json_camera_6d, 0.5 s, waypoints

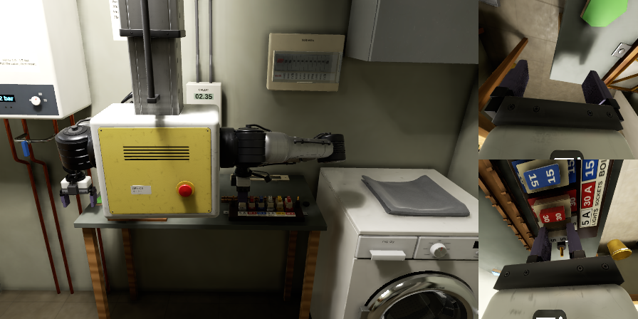R 13 154 1322, -2 93 37, 2 37 -93, 29. L -626 169 1273, -2 93 37, 100 0 6, 94. Base. Camera 698, 2 -93 -37
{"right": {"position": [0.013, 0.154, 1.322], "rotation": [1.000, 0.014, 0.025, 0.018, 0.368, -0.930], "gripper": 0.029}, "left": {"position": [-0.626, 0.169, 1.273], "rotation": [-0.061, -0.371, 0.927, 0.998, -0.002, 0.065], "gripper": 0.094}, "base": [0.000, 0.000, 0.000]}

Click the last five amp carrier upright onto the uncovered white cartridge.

{"right": {"position": [0.013, 0.152, 1.321], "rotation": [1.000, 0.013, 0.024, 0.017, 0.369, -0.929], "gripper": 0.044}, "left": {"position": [-0.626, 0.169, 1.274], "rotation": [-0.061, -0.371, 0.927, 0.998, -0.002, 0.065], "gripper": 0.094}, "base": [0.000, 0.000, 0.000]}
